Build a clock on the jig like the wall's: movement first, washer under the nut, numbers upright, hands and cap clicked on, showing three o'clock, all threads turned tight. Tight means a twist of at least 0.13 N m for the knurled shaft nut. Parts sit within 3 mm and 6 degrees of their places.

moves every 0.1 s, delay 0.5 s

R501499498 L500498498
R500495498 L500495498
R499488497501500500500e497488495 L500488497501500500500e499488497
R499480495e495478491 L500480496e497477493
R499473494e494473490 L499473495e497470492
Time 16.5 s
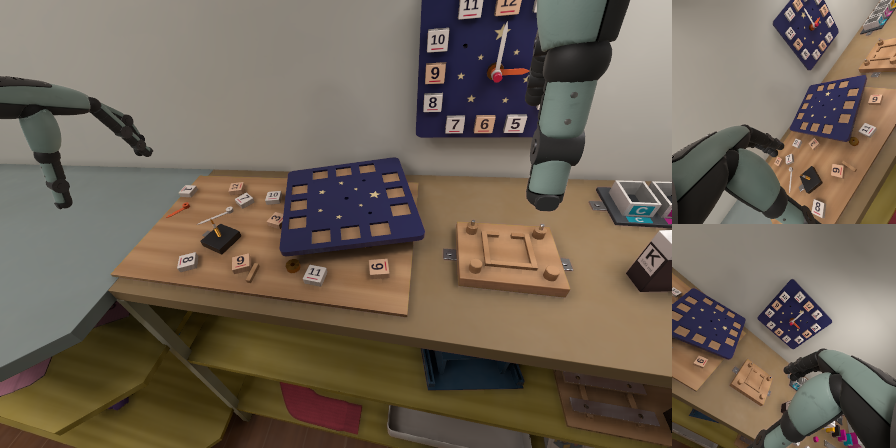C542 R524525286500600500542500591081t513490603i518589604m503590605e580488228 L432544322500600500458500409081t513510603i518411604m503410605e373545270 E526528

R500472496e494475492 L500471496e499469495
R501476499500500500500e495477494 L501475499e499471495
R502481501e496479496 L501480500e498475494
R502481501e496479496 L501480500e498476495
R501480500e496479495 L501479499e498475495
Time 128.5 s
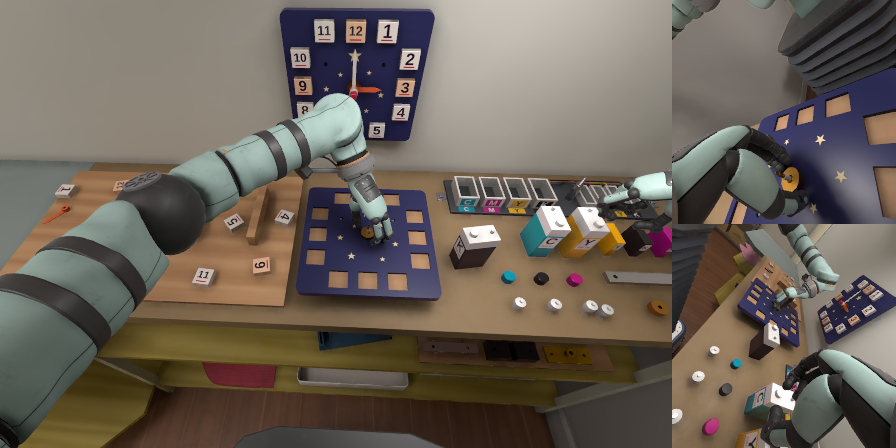C552 R608600322500600500411500545013t514522591i515557591m505537562e631536243 L514623336500600500436500577033t513483604i518438605m503438605e450572304 E503544

hold
hold
hold
Lt500498500i500501500m501503500
Lt500496500i500503500m501505500
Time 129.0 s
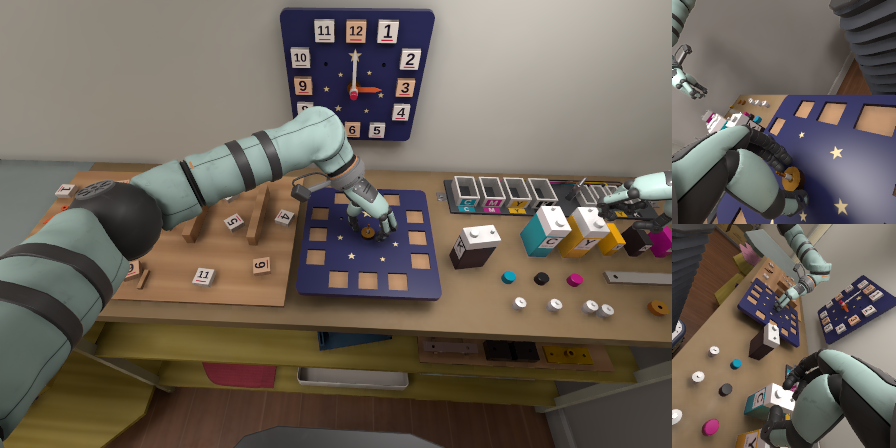C552 R608600322500600500411500545013t514522591i515557591m505537562e631536243 L515623336499600500406500534032t513483604i518438605m503438605e435575303 E503544

hold
Lt500496500i500504500m500505500
Lm500505500
Lt500497500i500503500m500505500
Lt500502500i500503500m500505500
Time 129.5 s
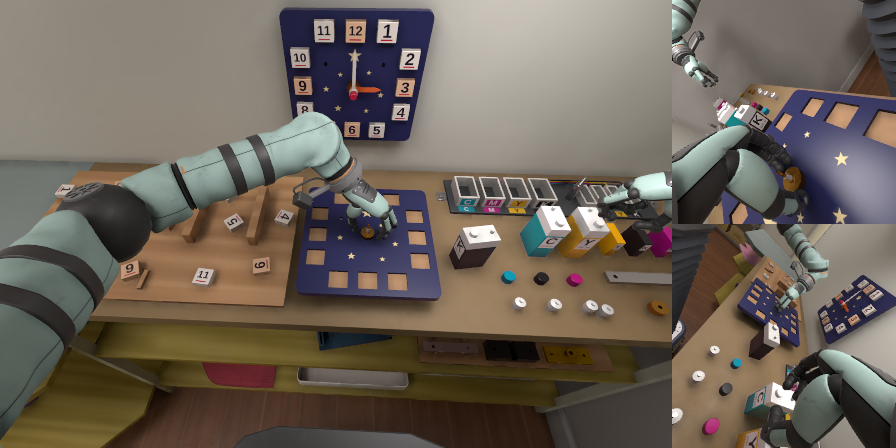C552 R608600322500600500411500545013t514522591i515557591m505537562e631536243 L514623336500600500404500528032t513483604i518438605m503439605e433575303 E503544

Li500503501m499500500
Li500503500
Li500504500m500499499
Li500506500
Lt500491498i499506498m501504498
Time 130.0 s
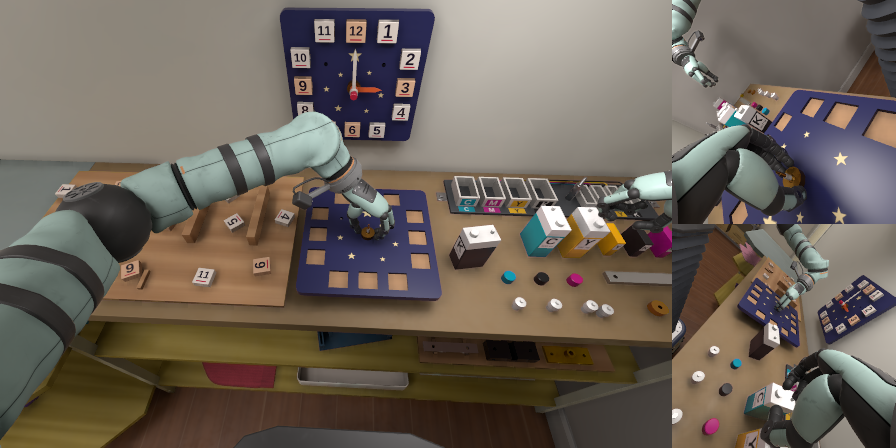C552 R608600322500600500411500545013t514522591i515557591m505537562e631536243 L514623336500600500404500528022t513479604i518444605m504446606e433575303 E503544

Lt501481495i499512496m500508498
Lt501483496i499509496m500506498
L499498499500502500500t501488497i500508497m500504499
L499499499500516500500t501485496i499510496m500505498
L499499499500531500500t501483495i499512496m500506498
L499499499500538500500
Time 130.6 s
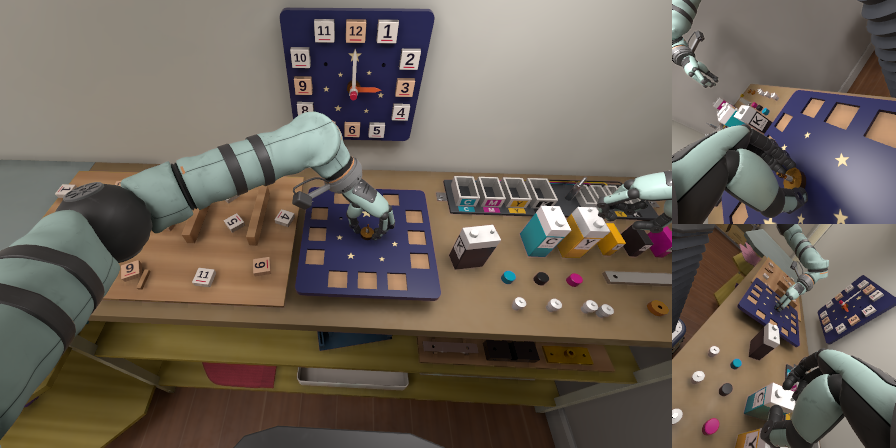C552 R608600322500600500411500545013t514522591i515557591m505537562e631536244 L514623336500600500404500528021t513480604i518448606m504446605e433575303 E503544

L499498499501537500500t498482494i500513495m501505498
L499498499501523500500t495480493i500516494m501505498
L499499499500508500500t494477491i500518492m501506497
Lt495476491i499519492
Lt495476491
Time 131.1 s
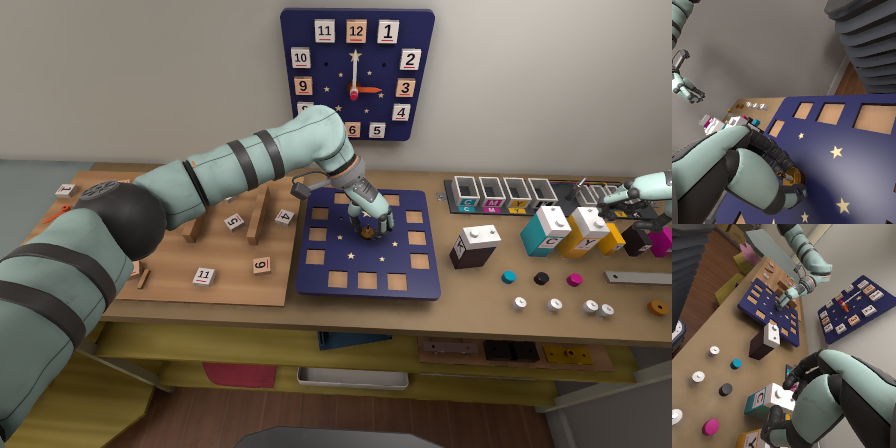C552 R608600322500600500411500545013t514522591i515557591m505537562e631536244 L514623336500600500414500550017t516478604i517448605m503449604e440575304 E503544

L498498498t496482494i500515495m500504499
Lt499494498i502506498m500501499
Lt501500500i502500500m501500500
Lt501501500i501499500m500499500
Lt500502500i500498500m500498500
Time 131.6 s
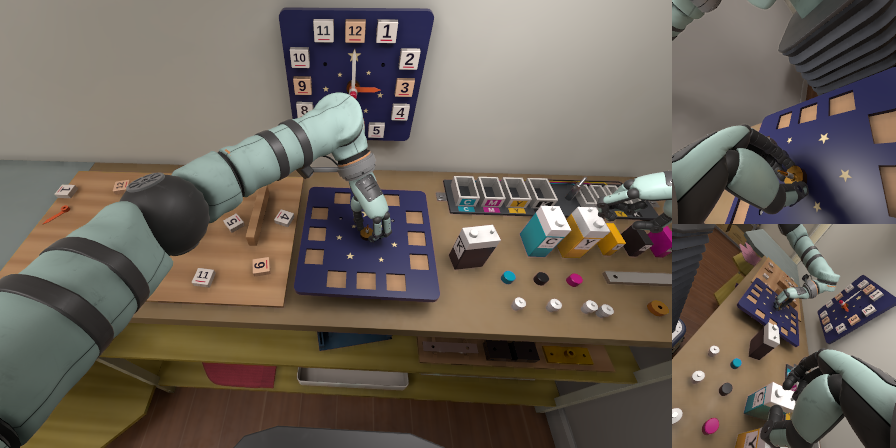C552 R608600322500600500411500545013t514522591i515557591m505537562e631536243 L514623336500600500436501577016t517477604i517447605m503450604e451572304 E503544

Lt500502500i500498500m500497500
Lt499505500i500494500m500492500
Lt498505500m501490500
Lt497503500m500491501
Lt497500500m500496501
hold
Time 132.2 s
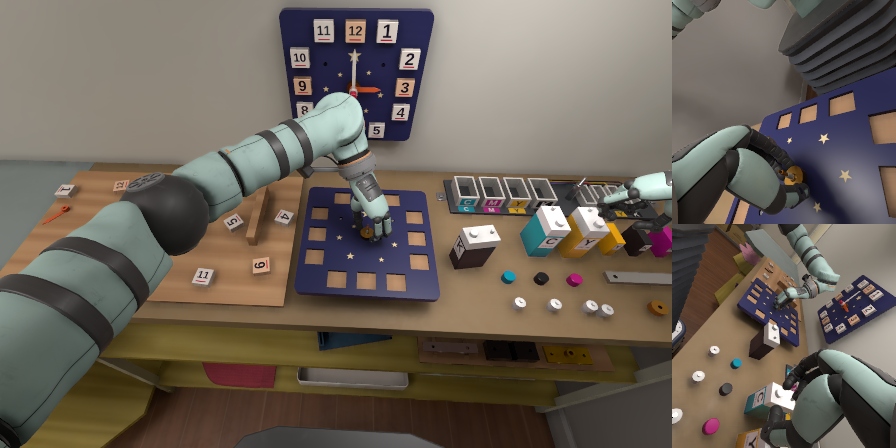C552 R608600322500600500411500545013t514522591i515557591m505537562e631536243 L514623336500600500436500577020t517479604i517444605m503449604e451572304 E503544

hold
L498499498500488500500t499500500
L498499498500475500500
L498498498500470500500e466504500
L498498499500472500500
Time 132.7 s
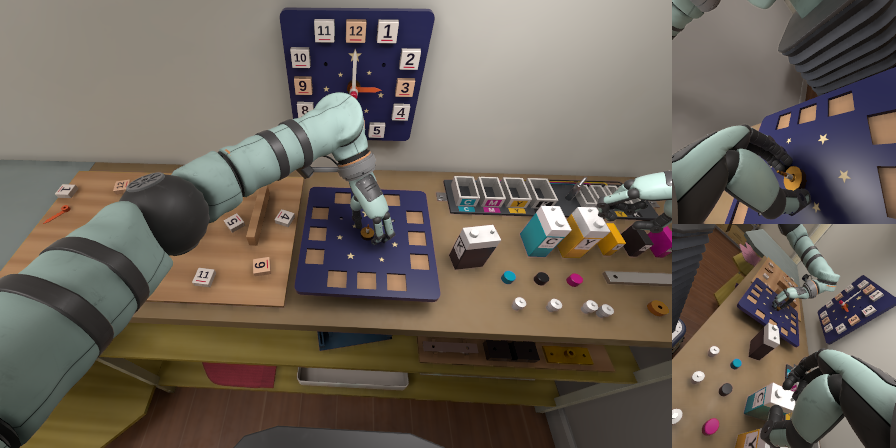C552 R608600322500600500411500545013t514522591i515557591m505537562e631536243 L514623336500600500436500577033t514483604i517439606m503438605e451572304 E503544

L499499499500483499500
L500498498500494499500
hold
L499499499
Lt500498500i500503500m500503500
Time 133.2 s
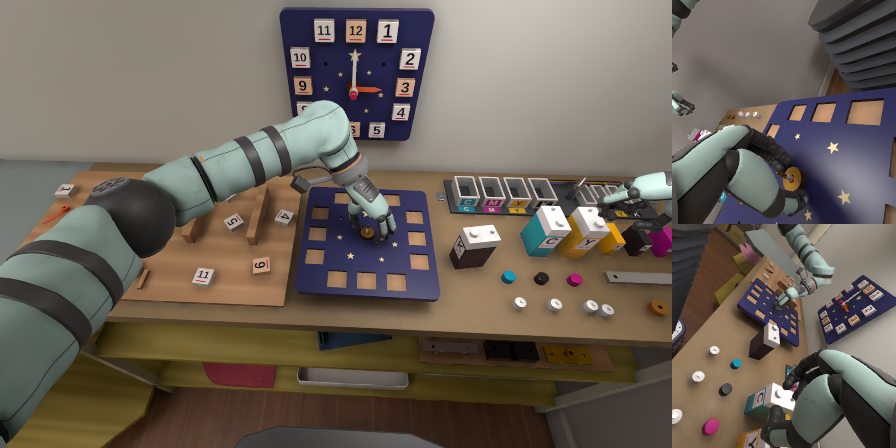C552 R608600322500600500411500545013t514522591i515557591m505537562e631536243 L514623335499600500413499550032t513483604i517438606m503438605e441574304 E503544

Lt500496500i500506500m500505500
Lm500505500
Lt500496500i500506500m500505500
L499498499t500497500i500506500m500505500
Lt500501500i500506500m500505500
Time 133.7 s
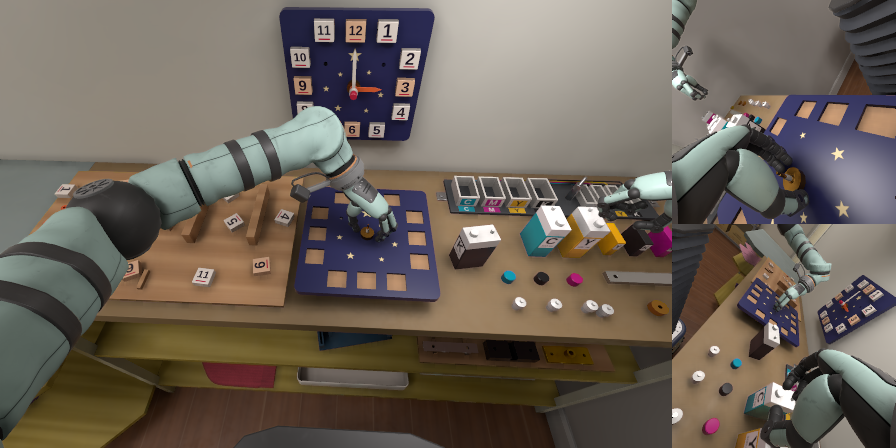C552 R608600322500600500411500545013t514522591i515557591m505537562e631536243 L514623335500600500409500541032t513483604i517438606m503439605e436574304 E503544

Li500501500m500505500
Lt500499500i500503499m500501500
Lt501486497i500510497m500503498
Lt502474492i499517494m501506497
L498499499500502500500m501507497
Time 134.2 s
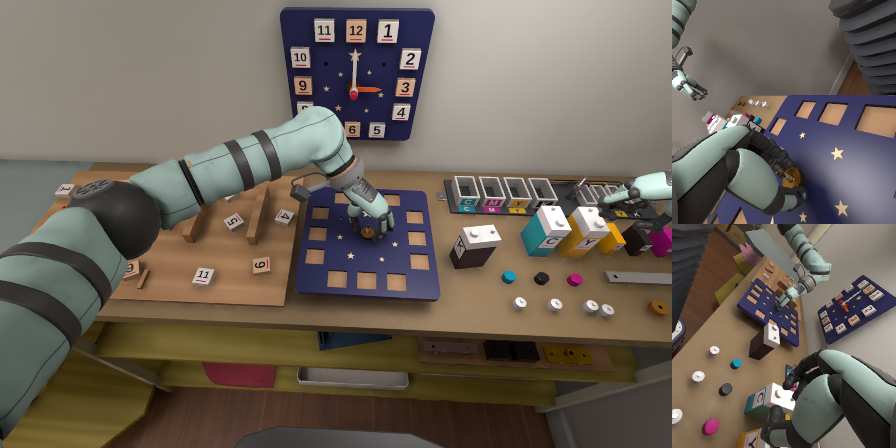C552 R608600322500600500411500545013t514522591i515557591m505537562e631536243 L514623335500600500409500541021t513479604i517446606m503446605e436574304 E503544

L499498499500510500500i499517493m501508497
L499498499501519500500i500518493
L499498499501524500500t500477492
L499499499500525500500t499474489i499520491m500509496
L498498499500525500500t497471488i498522490m500509496
L498498499500523500500t495469486i499524489m500509496
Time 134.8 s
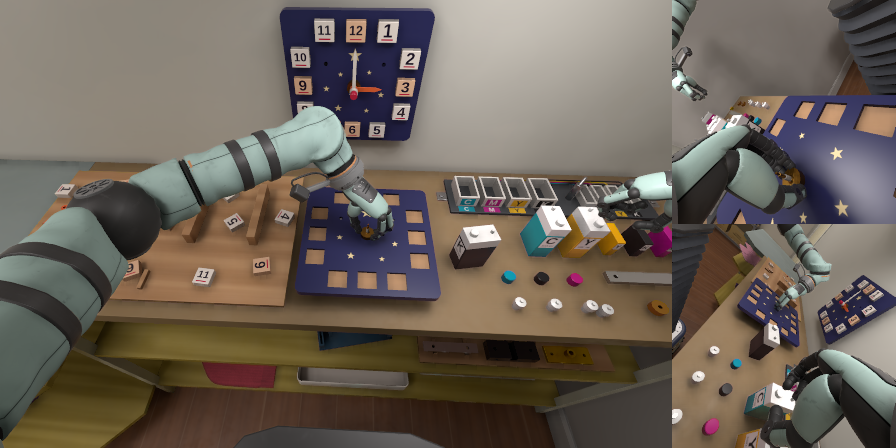C552 R608600322500600500411500545013t514522591i515557591m505537562e631536244 L514623335500600500409500542017t514477604i517448606m504448605e436574304 E503544

L498498499501514501500t494471487i503525489
L498498499501505501500t492471487
Li497523489m502510495
L499499499500500500500t490477489i499524488m503512493
L499499499
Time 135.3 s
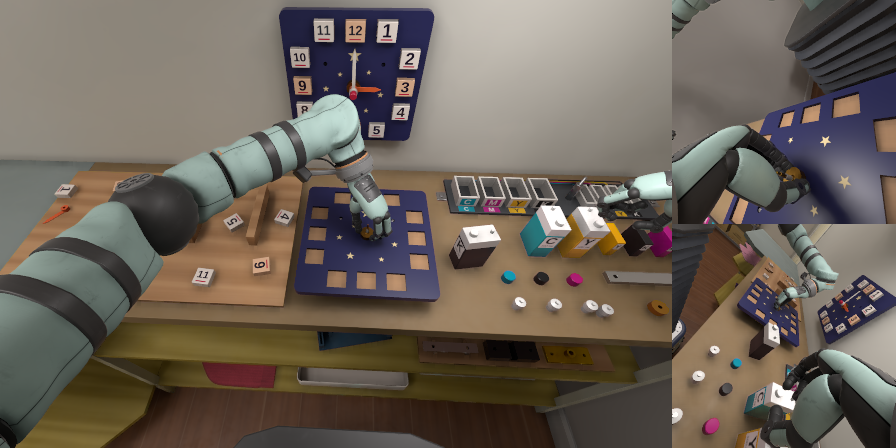C552 R608600322500600500411500545013t514522591i515557591m505537562e631536243 L514623335501600500434501576015t520476604i514447605m503450605e450572304 E503544

hold
Lt490478489i499519491m500514493
Lt498476488m499510496
hold
Lt498477489i500516492
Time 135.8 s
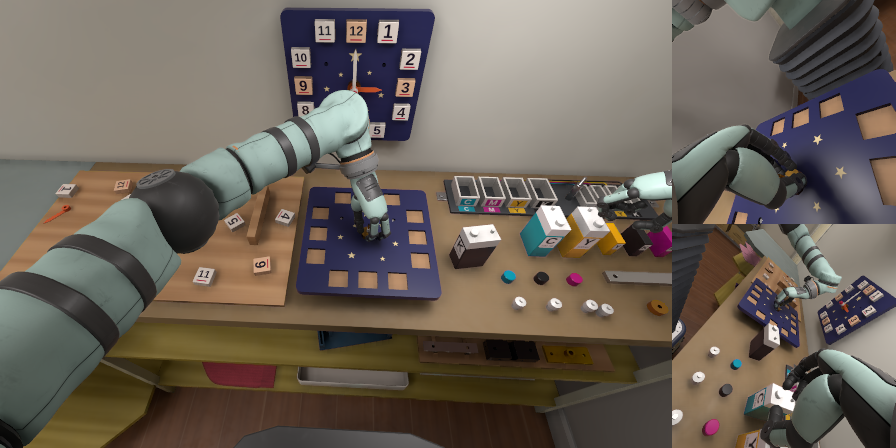C552 R608600322500600501411500545013t514522591i515557591m505537562e631536244 L514623336500600500445500583009t521470602i519450605m502448606e455571304 E503544

Lt496487495i500508496m501504498
Lt494503500i501494500m501495500
Lt494513502i501486501m500490501
Lt492515502i501485501m500490501
L501500500t492516502i501486501m500492501
Lt494510501i500495501m500497501
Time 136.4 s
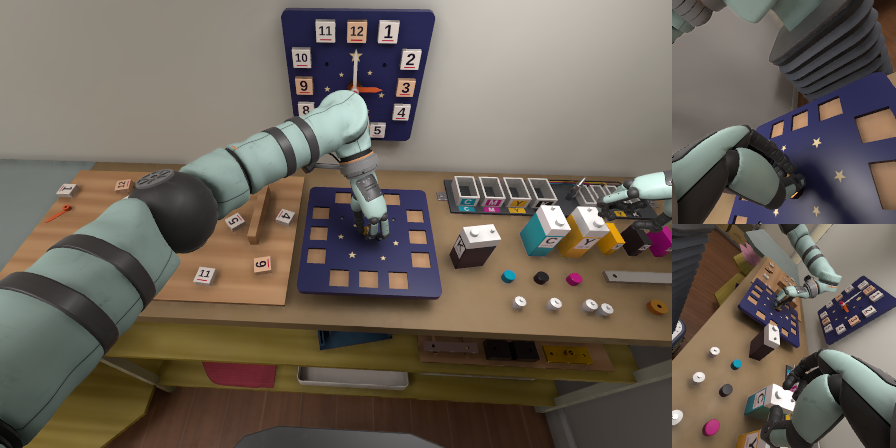C551 R608600322500600501411500545013t514522591i515557591m505537562e631537245 L514622336500600500445500584006t519470603i517453604m503449604e455571305 E503544

Lt499502500i500500501
Lt501498500i500502500m500501500
Li500502500
hold
Lt501499500
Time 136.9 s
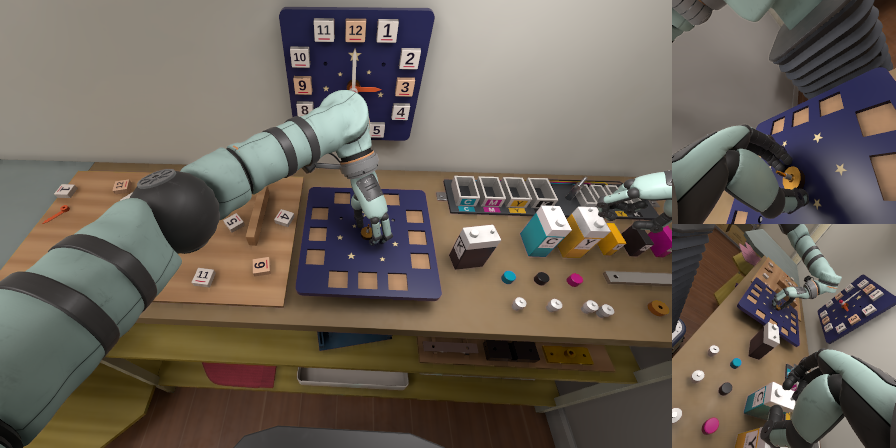C552 R608600322500600500411500545013t514522591i515557591m505537562e631536243 L514623335500600500445500583034t512484604i518437605m504438605e455571303 E503544

hold
L499498498500493500500
L499499499500473500500
L498500500500455500500
L497499499500447499500
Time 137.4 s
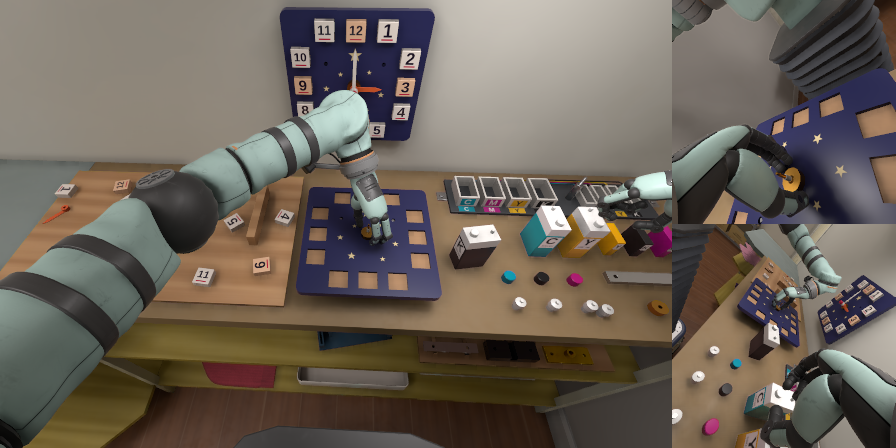C552 R608600322500600500411500545013t514522591i515557591m505537562e631536243 L514623335500600500444500583033t512483605i518438606m504438605e455571304 E503544

L498498499501446499500
L499498499500446499500
L500498498500453497500
L501499498501474494500
L501500499501492493500
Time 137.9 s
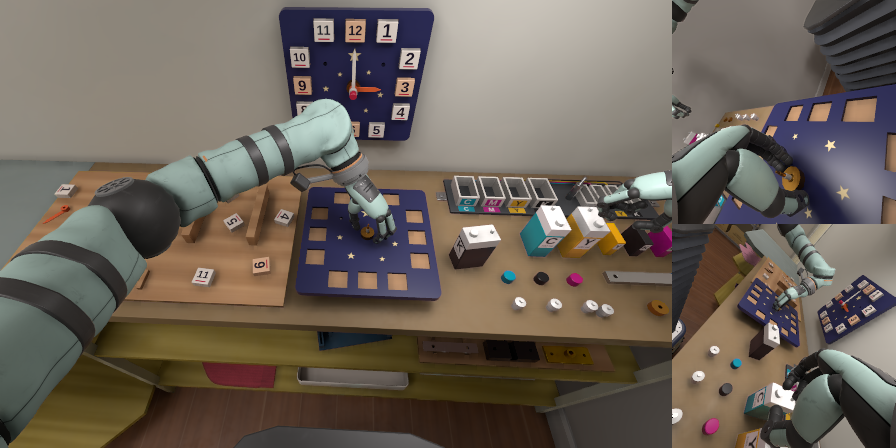C552 R608600322500600500411500545013t514522591i515557591m505537562e631536243 L514623336499600500413499549033t513483604i518438606m504438605e442574304 E503544

L499500500501499495500
hold
hold
Lt499499500
Lt499496500i500505500m500504500
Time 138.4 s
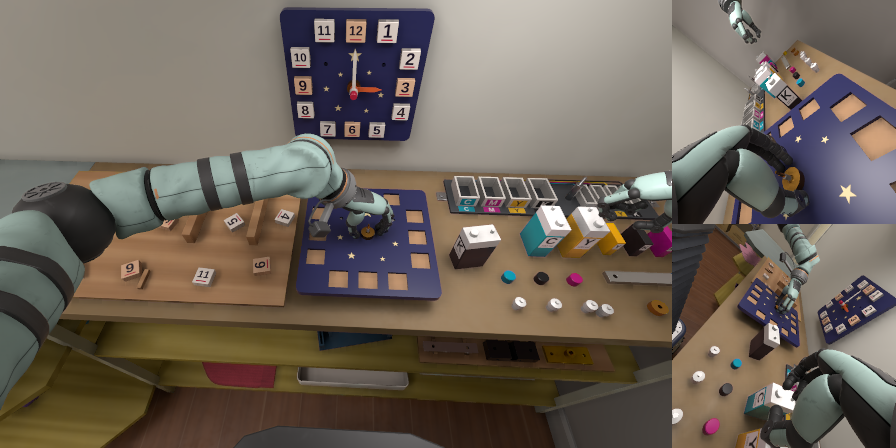C552 R608600322500600500411500545013t514522591i515557591m505537562e631536244 L515623336504600501403504476032t513483604i518439606m504438605e423574302 E503544

Lt499495500i500506500m500505500
Li500506500m500505500
Lt500495500i500506500m500505500
Lt500495500i500506500m500505500
Lt500497500i500506500m500505500
Lt500500499i500501500m500505500
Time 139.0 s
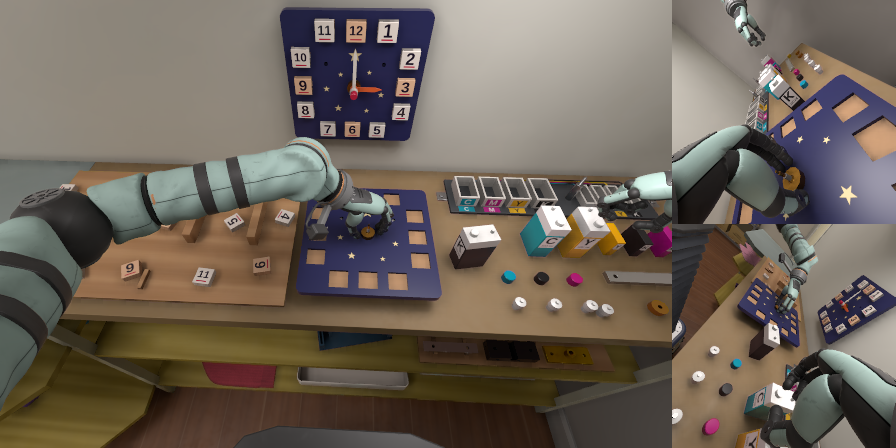C552 R608600322500600500411500545013t514522591i515557591m505537562e631536244 L515623336507600502403507476030t513482605i518441606m504440605e422575301 E503544

Lt500496499i500504499m500501500
L499500499t501486497i499510497m500503499
Lt502478493i499515494m500505497
L499500499500502500500t502474491i499517493m500507496
L499500499500509500500
L499499499500515500500i498517493
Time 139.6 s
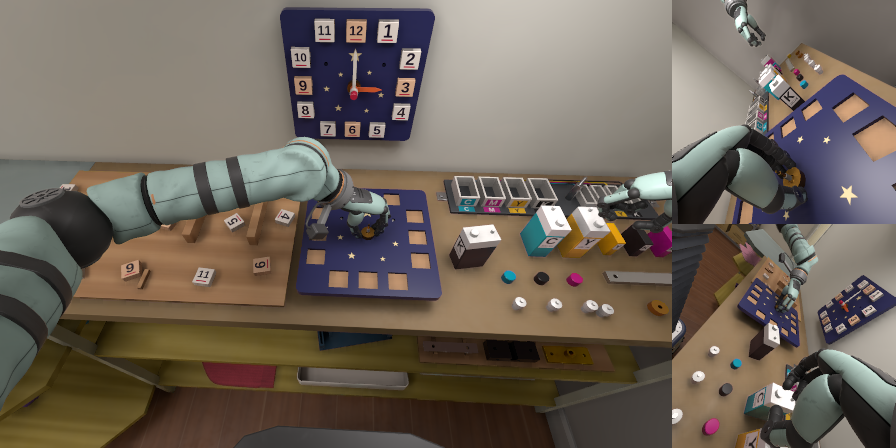C552 R608600322500600500411500545013t514522591i515557591m505537562e631536244 L515623336507600502403507476021t513480605i518447606m504448606e422575301 E503544

L499499499500517500500
L500499499500517500500i498518493
L499499499500517499500
L499499499500515499500
hold
Lt497477492m501504499
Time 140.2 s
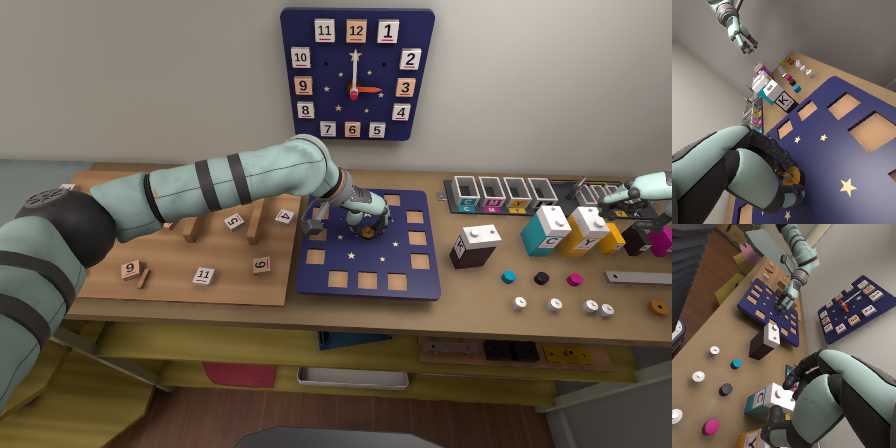C552 R608600322500600500411500545013t514522591i515557591m505537562e631536244 L515623336507600501401507488017t513477604i519448606m503449604e424575301 E503544

L499499497500501500500
hold
Lt496477492i499520492
L499499498501502500500
L499499498501507500500
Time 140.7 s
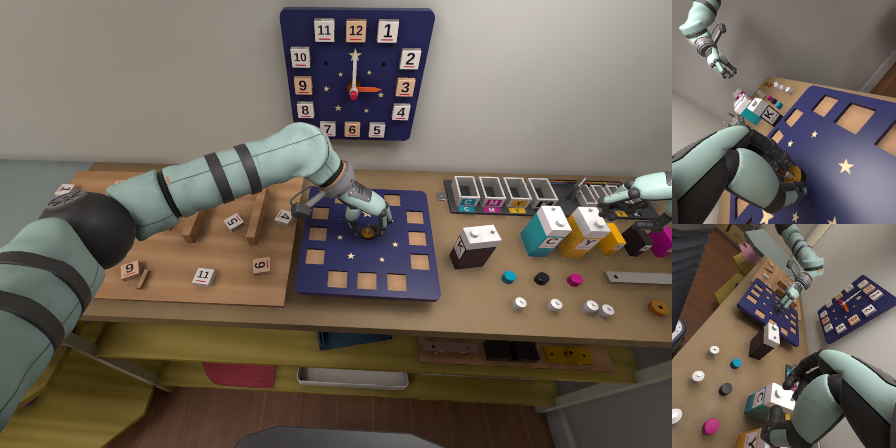C552 R608600322500600500411500545013t514522591i515557591m505537562e631536243 L514623336507600499401507514016t517477604i518447606m503450604e428577302 E503544

L499499498500512500500t495477492
L499499499500514500500
L499499499500513500500
Lt493477492
L500499498
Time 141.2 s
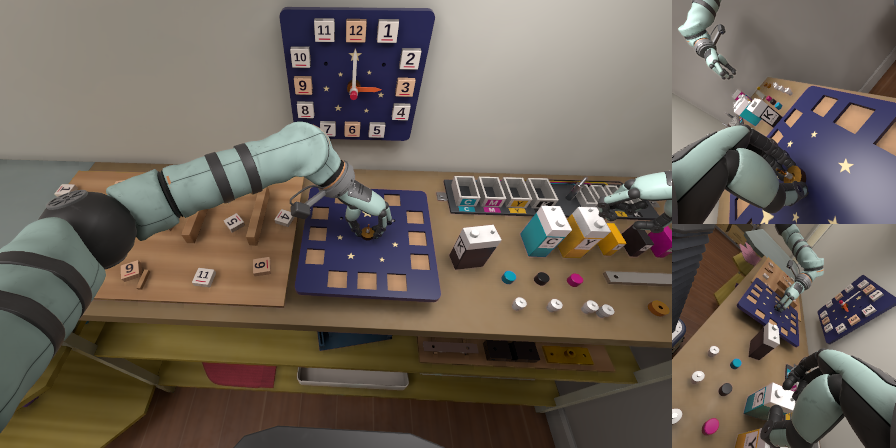C552 R608600322500600500411500545013t514522591i515557591m505537562e631536243 L515623336507600499401507515016t516477604i518447606m503450605e428577302 E503544

L500499498500501500500
hold
hold
L499498499500500500500t492478491
hold
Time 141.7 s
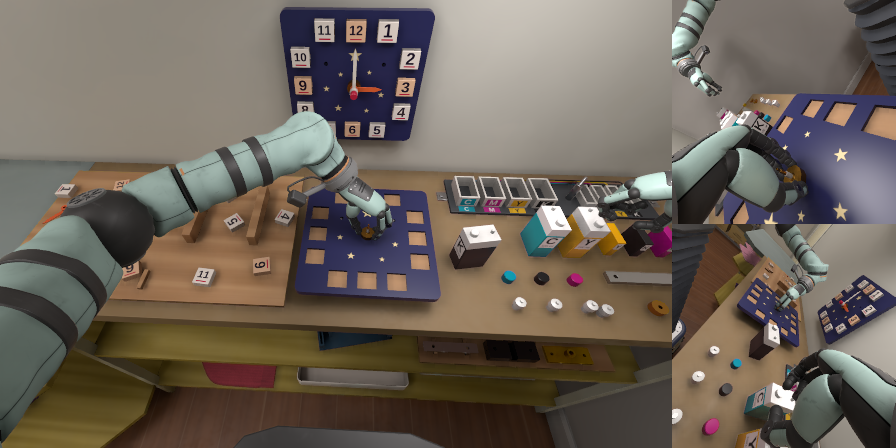C552 R608600322500600500411500545013t514522591i515557591m505537562e631536243 L515623336507600497406507534015t517476604i519447606m503450605e433577303 E503544

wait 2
Lt496483495i498515495
Lt498494499i499505499m500501500
Lt500501500i500499500m500499500
Lt500501500i500499500m500498500
Lt500502500i500498500m500497500
Lt499502500m500497500
Lt499505500i500494499m500493500
Lt498510499i499490499m500488500
Lt497511499i499491499
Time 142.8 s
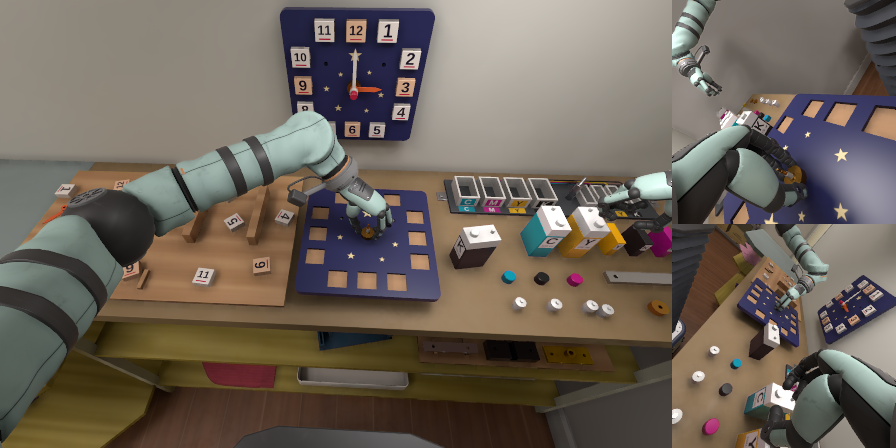C552 R608600322500600500411500545013t514522591i515557591m505537562e631536243 L515623336507600497406507534018t516478605i519446607m503450605e434577303 E503544

Lt497510499i499495499
Lt498503500i499499500m501498500
Lt499498500
L499497499t500496501
L498489499t500495501
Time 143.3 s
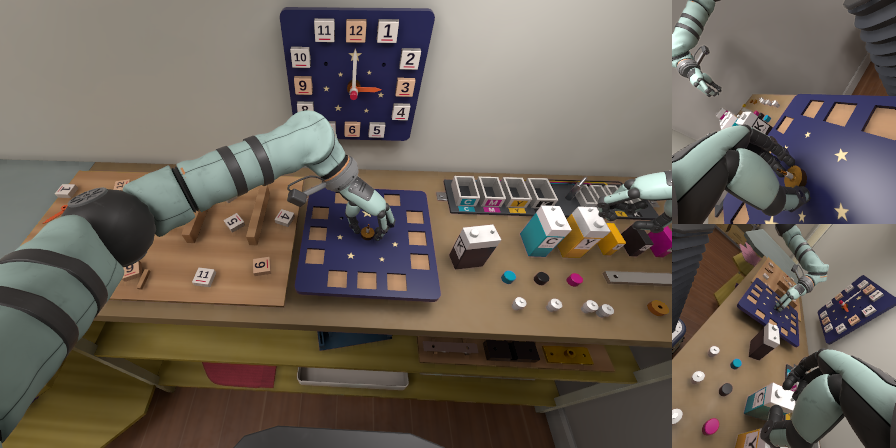C552 R608600322500600500411500545013t514522591i515557591m505537562e631536243 L515623336507600497406507534029t515483605i519440606m503442605e434577303 E503544

L495479500501501500500
L484474504501501501500t500498500
L472474509
L462481512500501502500
L456489515
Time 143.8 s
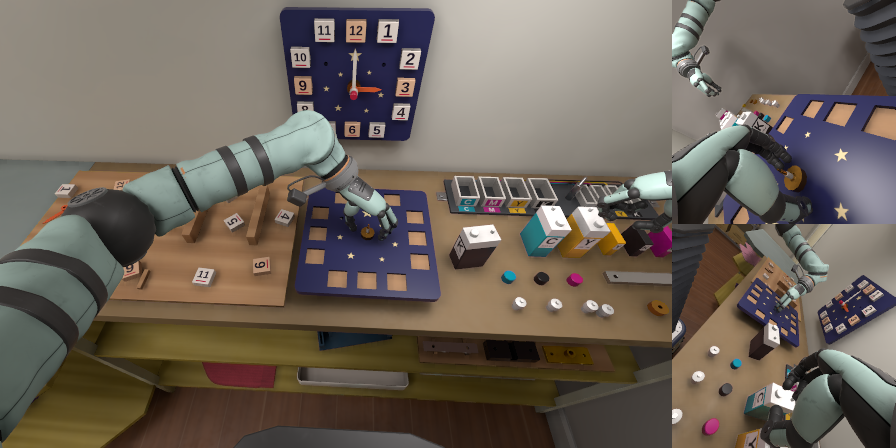C552 R608600322500600500411500545013t514522591i515557591m505537562e631536243 L515623336507600497406507534041t513489604i518435606m504435605e434577303 E503544

L454495516501501502500
L453499515
L454503515500500502500
L458508514500501502500
L466515512501501502500
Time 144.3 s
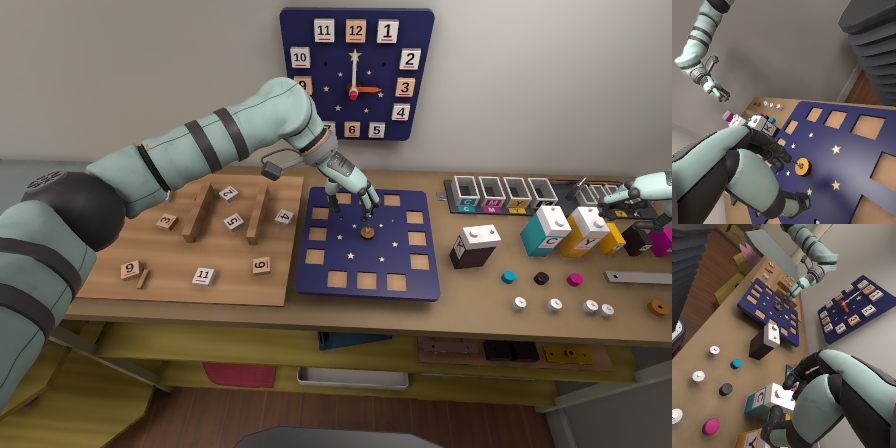C552 R608600322500600500411500545013t514522591i515557591m505537562e631536243 L503612340504600498407505535038t513486605i518435606m504436605e426570304 E503544

L474521508
L486522504
L494520501500500501500
L498511499
hold
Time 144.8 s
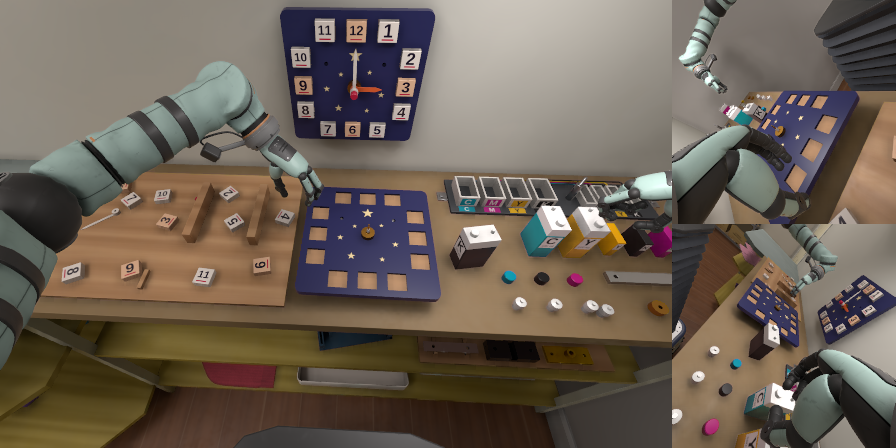C552 R608600322500600500411500545013t514522591i515557591m505537562e631536243 L479613349502600499407502537038t513486605i518435606m504436605e416569301 E503544

hold
hold
hold
hold
L500509499e504502501
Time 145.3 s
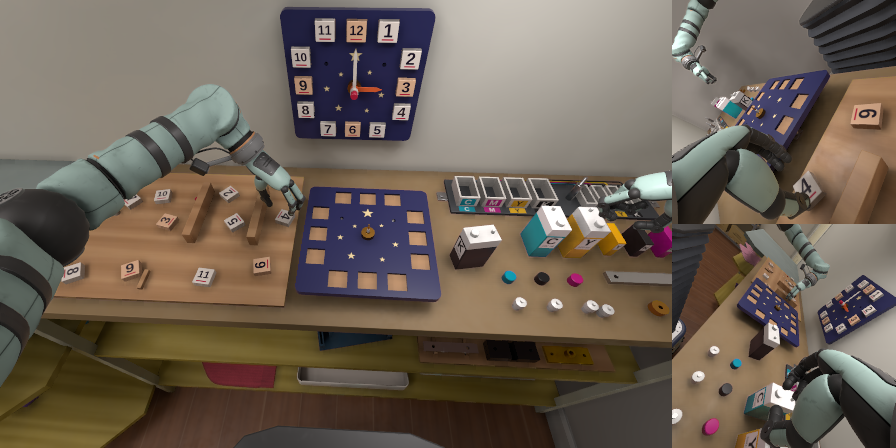C552 R608600322500600500411500545013t514522591i515557591m505537562e631536243 L472624352500600499407500537038t513486605i518435606m504436605e417573300 E503544

L500519499e507507500
L499520499501500500500e508509499
L499514499e507507499
L499507498
hold
L499499499
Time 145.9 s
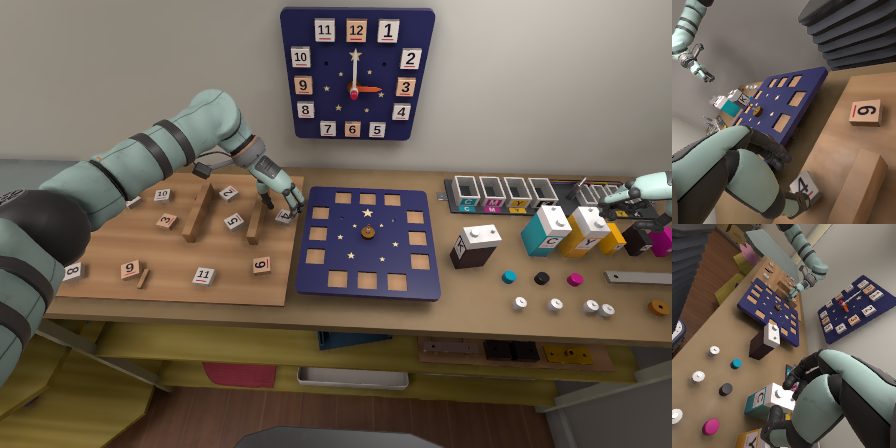C552 R608600322500600500411500545013t514522591i515557591m505537562e631536243 L472627352500600500407500537038t513486605i518435606m504436605e417574300 E503544

hold
Lt500497500i500503500m500502500
Lt500495500i500506500m500505500
hold
Lt500495500i500506500m500504500
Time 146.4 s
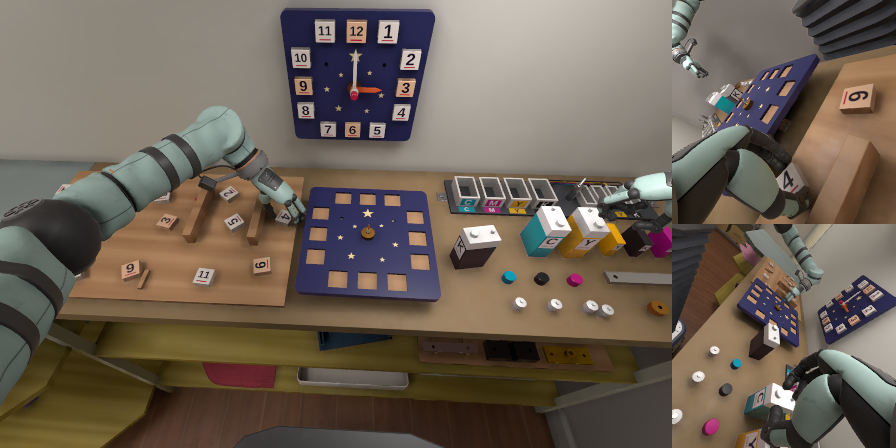C552 R608600322500600500411500545013t514522591i515557591m505537562e631536244 L472633352500600500407500537038t513486605i518435606m504436605e419577299 E503544

Lt500501500m500505500
Lt500499499i500502499m499500500
Lt500493499i500505499m500501500
Lt501486497i500506498m500501499
L499496499t501484497i499508498m500503499
L500486498500497500500t501486497i499509498
L501476498500492500500i499510498m500505499
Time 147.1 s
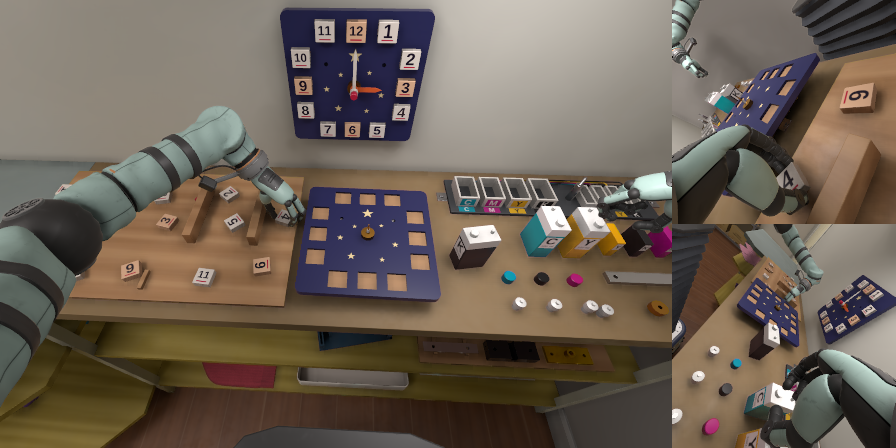C552 R608600322500600500411500545013t514522591i515557591m505537562e631536243 L472633352500600500407500537029t513482605i518441606m504441605e419577299 E503544

L503471497500487500500
L506469495500483500500
L511471493500481499500
L516475491500481499500
L520479489500481499500
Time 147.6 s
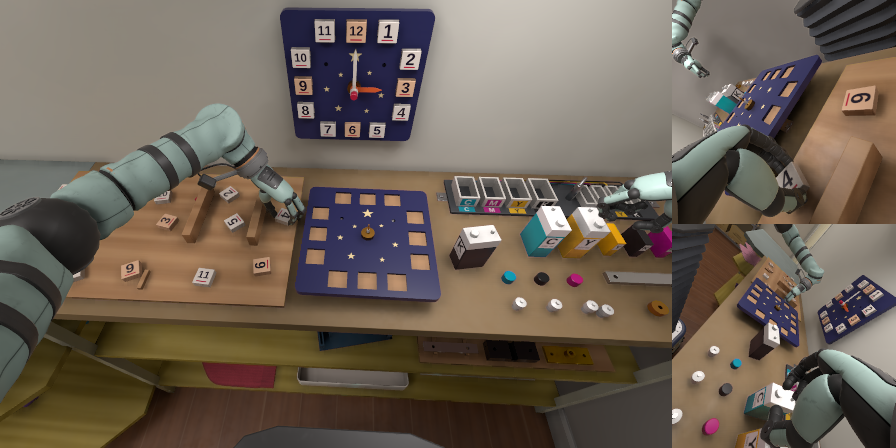C552 R608600322500600500411500545013t514522591i515557591m505537562e631536243 L472630352500600500406500535027t513481604i518442605m503441605e417576299 E503544

L523483488500481499500
L525487488499481500500
L526489487499481500500
L526492486500481499500
L527495486500481499500
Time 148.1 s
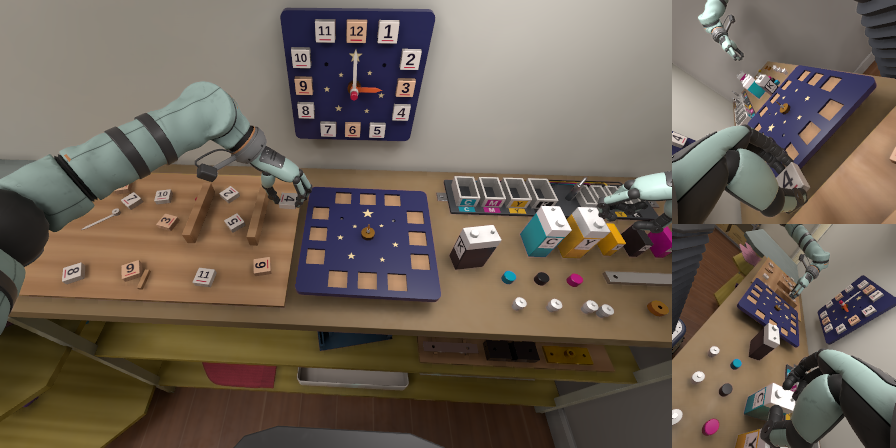C552 R608600322500600500411500545013t514522591i515557591m505537562e631536244 L478615349500600501400499504027t512481604i517442606m503441605e408569297 E503544

L527496486500481499500
L527497486500481500500
L528498486500481500500
L528498486500481499500
L527498486500481499500
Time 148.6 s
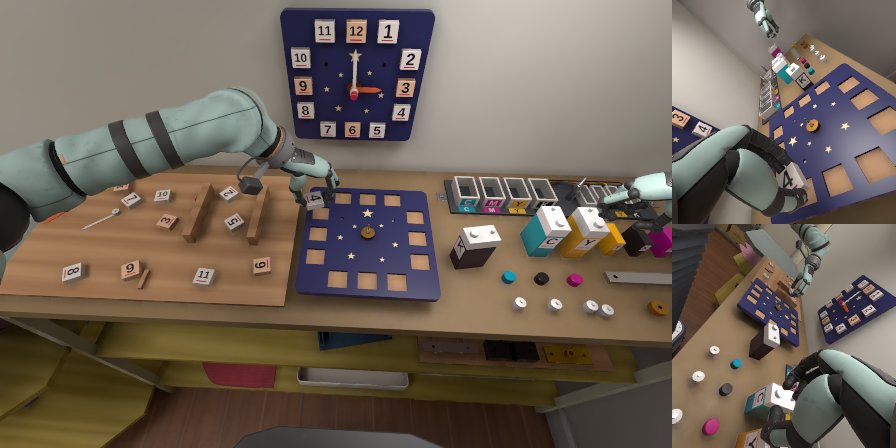C552 R608600322500600500411500545013t514522591i515557591m505537562e631536244 L492609343499600500405500468027t512481604i517442606m503441605e407564298 E503544

L527499486500480500500
L527499486500480500500
L527500486500481500500
L527501486500481500500
L527502486500481499500
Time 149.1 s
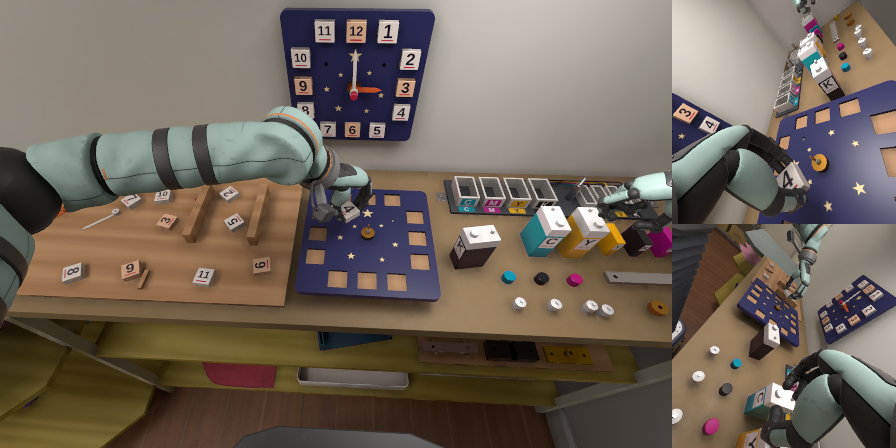C552 R608600322500600500411500545013t514522591i515557591m505537562e631536244 L507609336500600500422500437027t512481604i517442606m503441605e417561303 E503544

L527503486500481499500
L526505486500481500500
L525509487500480500500
L522514489501481500500
L513519492501486500500
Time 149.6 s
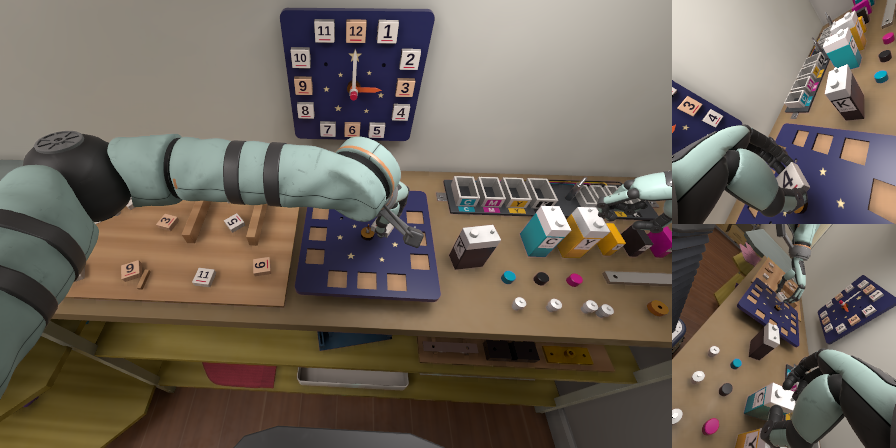C552 R608600322500600500411500545013t514522591i515557591m505537562e631536244 L523609329499600500450500413027t512481604i517442606m503441605e436560307 E503544

L505520496500491499500
L501512498500496499500
L499503498
hold
hold
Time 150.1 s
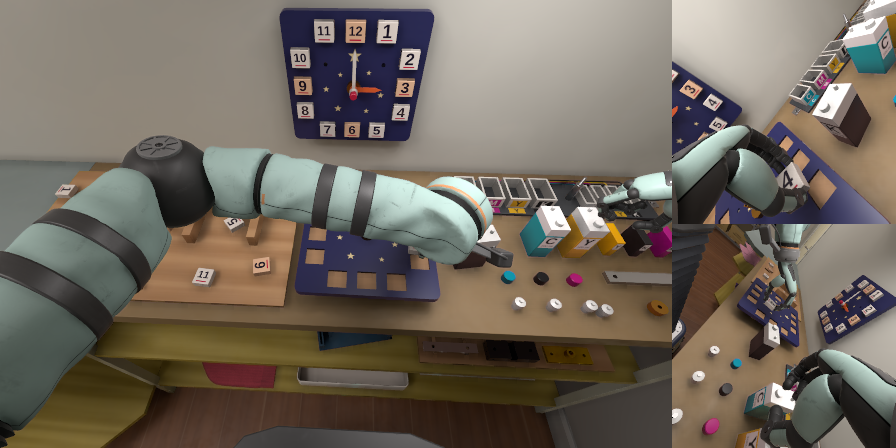C552 R608600322500600500411500545013t514522591i515557591m505537562e631536244 L537615322499600500485500401027t512481604i517442606m503441605e459561305 E503544

hold
hold
L499498500
hold
hold
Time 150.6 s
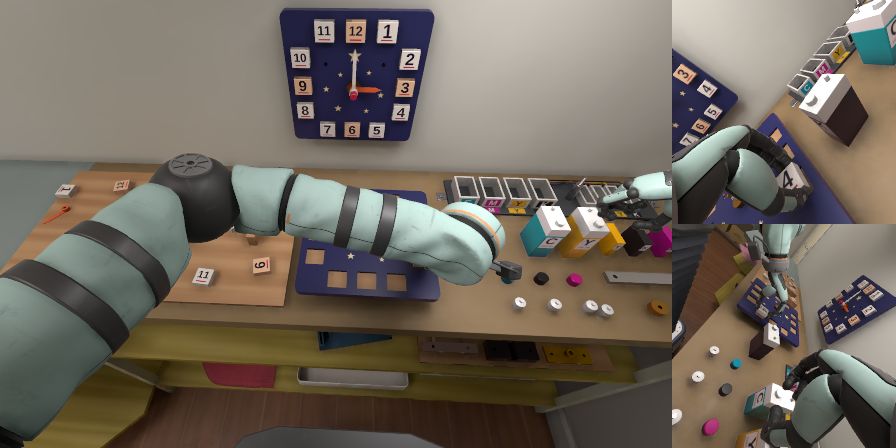C552 R608600322500600500411500545013t514522591i515557591m505537562e631536244 L539621321500600500493500400027t512481604i517442606m503441605e463565303 E503544

hold
L498500499501499501500
L498502499502499501500
L499503499
L499503499
L498503499
L498502499
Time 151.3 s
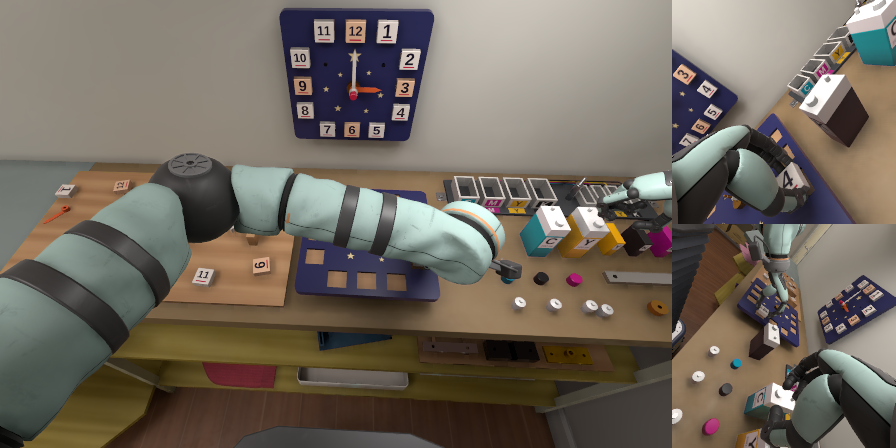C552 R608600322500600500411500545013t514522591i515557591m505537562e631536244 L539621322500600500493500400027t512481604i517442606m503441605e463565303 E503544

hold
hold
hold
Lt500493499i500505499m500503499
Lt501500500i500501500m500501500
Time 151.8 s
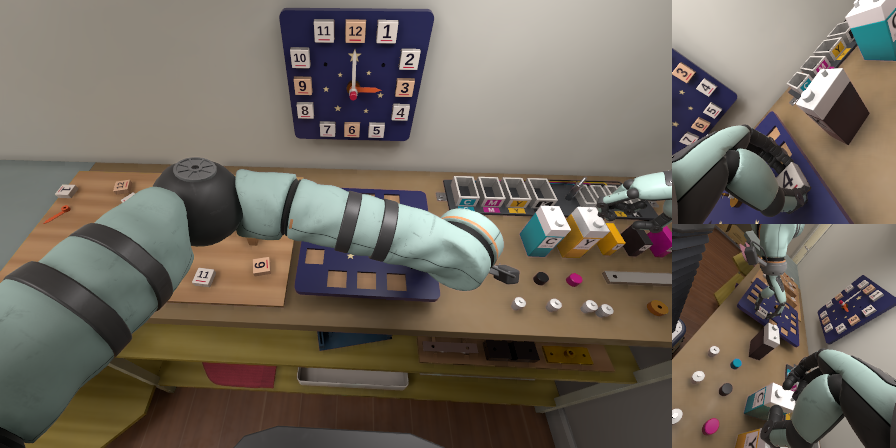C552 R608600322500600500411500545013t514522591i515557591m505537562e631536244 L538623322499600502493502400027t512481604i517442606m503441605e463566303 E503544

Lt500501500i500499500m500499500
Lt500501500i500498500m500498500
Lt500502500i500497500m500497500
Lt500502500i500497500m500497500
Lt500504500i500495500m500496500
Lt500502500
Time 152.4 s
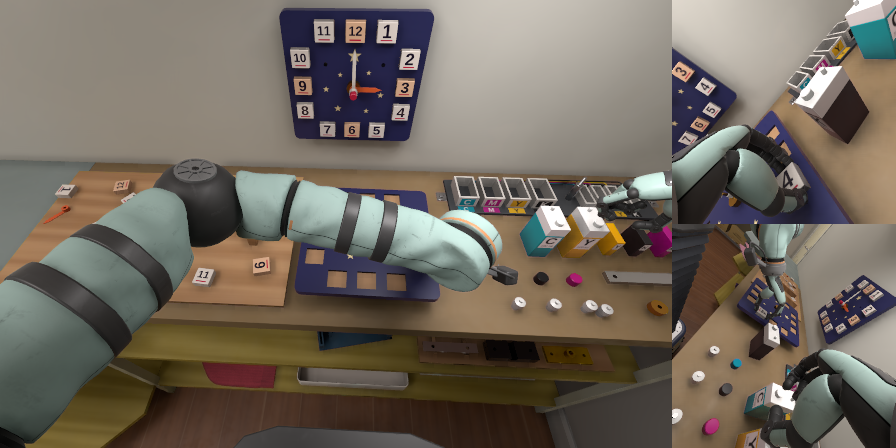C552 R608600322500600500411500545013t514522591i515557591m505537562e631536244 L538623322499600502493502400028t512482605i517442606m503441605e463566303 E503544

hold
hold
L499491499
L499479499i500501500
L492472502500499500500e495481505
L481471505
